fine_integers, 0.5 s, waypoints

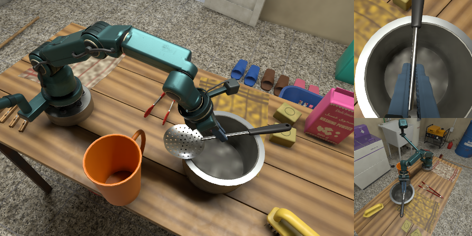R 486 39 133, 44 32 -84, 59 -81 0, 8. Camera 492 -322 639, -20 56 -80, 90 42 7
48647,3950,13278,-27096,-8850,-8080,810

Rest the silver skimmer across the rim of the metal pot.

48595,4003,13059,-27086,-8845,-8094,4210
